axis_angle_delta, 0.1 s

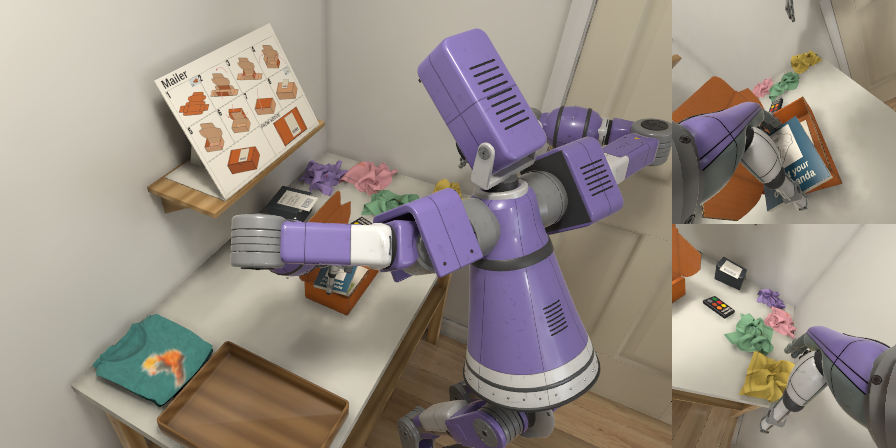R 424 -337 999, 0 -1 -100, 97 26 0, 96, tips 15 -13 123, 21 106 124, 4 106 125, -13 107 122. L 355 205 901, 7 -7 -99, -64 76 -10, 96, tips 15 13 122, 21 -107 123, 4 -107 124, -12 -107 121. Base. Camera -473 712 1875, 66 -40 -64, -51 -86 1

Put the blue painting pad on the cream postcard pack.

right position: 0.0 0.0 0.0; rotation: 0.99 -0.15 0.07 0.1; thumb: 0.0 0.0 0.1; index: 0.0 -0.1 0.0; middle: 0.0 0.0 0.0
left position: 2.5 -4.1 -0.1; rotation: 0.26 0.16 -0.95 3.7; gripper: 9.1; thumb: 0.0 -3.0 0.4; index: 0.0 1.8 0.5; middle: 0.1 0.6 0.1; ring: 0.0 0.9 0.2
base: 0.0 0.0 0.0
